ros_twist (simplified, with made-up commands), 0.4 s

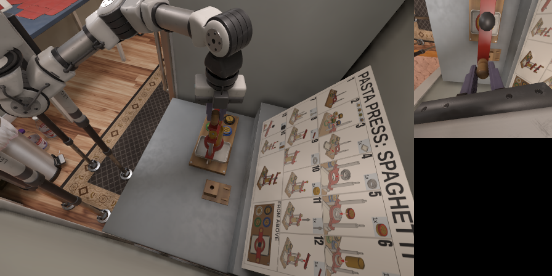R 788 83 352, -1 1 -100, 95 31 0, 22. Camera 834 -251 753, -10 54 -84, 96 27 6

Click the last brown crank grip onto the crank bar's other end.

twist: {linear: {x: 0.000, y: 0.000, z: -0.019}, angular: {x: 0.00, y: 0.00, z: 0.00}}
gripper: {position: 0.008}
